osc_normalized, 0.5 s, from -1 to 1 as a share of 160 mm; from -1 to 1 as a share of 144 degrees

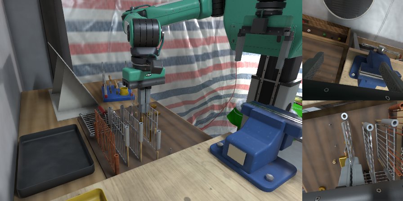R 618 -54 145, 0 0 -100, 99 -10 0, 2. L 324 101 282, 0 0 -100, 0 100 0, 110. Base. Camera 911 373 387, -55 -74 -39, -81 59 2

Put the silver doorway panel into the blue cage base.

[-0.112, -0.236, 0.536, 0.000, -0.001, -0.008, 1.00, 0.000, 0.000, 0.000, 0.000, 0.000, 0.000, -1.00, 0.000, 0.000, 0.000]
